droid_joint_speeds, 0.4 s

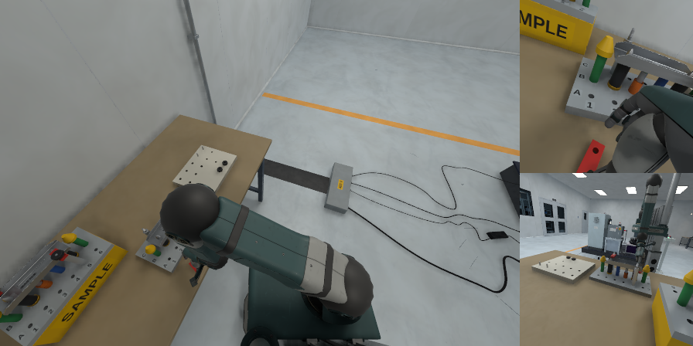R joints -73 56 126 -43 30, 170 452 49, -25 22 -94, 66 75 0, 45, tips 15 6 124, 15 87 125, 7 44 74. Torso joints 776. Base. Head 0 54. Camera 13 173 898, 59 0 -81, 0 -100 0

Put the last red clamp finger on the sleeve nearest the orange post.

[0.00, 0.17, -0.09, -0.08, 0.00, 0.53, 0.000, 0.000, 0.000, 0.000, 0.000, 0.000, 0.000, 0.000, 0.000, 0.000, 0.000, 0.000, 0.000, 0.00, 0.00]
